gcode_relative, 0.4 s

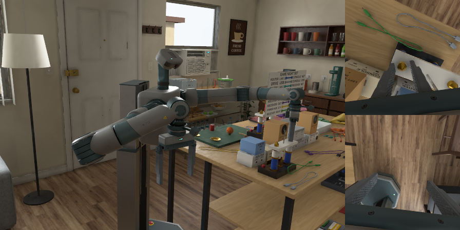R 285 -545 233, 0 0 -100, -63 -78 0, 128. L 764 237 194, 0 0 -100, -5 -100 0, 38. Base. Camera 535 -1494 712, -26 93 -24, 96 28 3

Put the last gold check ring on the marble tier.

T2 G91 G1 X0.1 Y0.4 Z6.4 A0.1 B0.1 C-0.2 S38.2
